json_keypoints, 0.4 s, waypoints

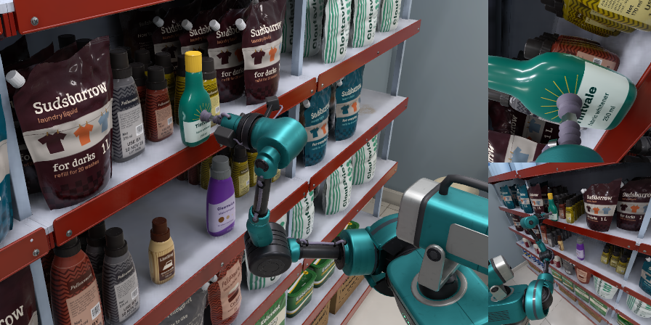R 471 -270 1449, 72 -70 3, -33 -37 -87, 0. Camera 583 719 1859, -17 -87 -46, -98 19 1
{"arm": {"points": [385.4, -186.1, 1445.5, 474.6, -266.1, 1457.2, 467.9, -273.5, 1439.9]}}

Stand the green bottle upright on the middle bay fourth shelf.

{"arm": {"points": [358.9, -157.9, 1447.0, 447.4, -238.7, 1458.6, 440.7, -246.1, 1441.3]}}
